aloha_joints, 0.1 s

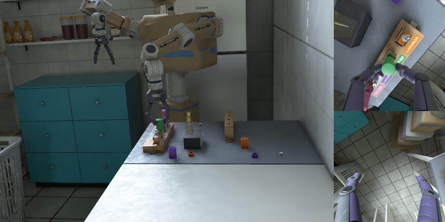R joints 132 42 -106 126 -82 32 83, 308 -270 307, 0 0 -100, 0 100 0, 126, tips 0 -74 146, 0 74 147. L joints 92 6 -137 31 -63 39 -82, 532 294 100, -1 1 -100, 89 -45 -1, 24, tips 0 19 145, 0 -22 146. Torso joints 565. Base. Camera 1704 1317 581, -74 -61 -27, -62 78 -7
[1.603, 0.099, -2.387, 0.548, -1.101, 0.675, -1.431, 0.19, 0.000, 0.019, 0.145, 0.000, -0.022, 0.146, 2.312, 0.730, -1.843, 2.205, -1.436, 0.566, 1.441, 1.00, 0.000, -0.074, 0.146, 0.000, 0.074, 0.147, 0.565, 0.000, 0.000, 0.000]

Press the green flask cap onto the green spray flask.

[1.588, 0.097, -2.389, 0.542, -1.089, 0.670, -1.426, 0.08, 0.000, 0.005, 0.140, 0.000, 0.001, 0.137, 2.311, 0.728, -1.845, 2.200, -1.437, 0.566, 1.438, 1.00, 0.000, -0.074, 0.146, 0.000, 0.074, 0.147, 0.565, 0.000, 0.000, 0.000]
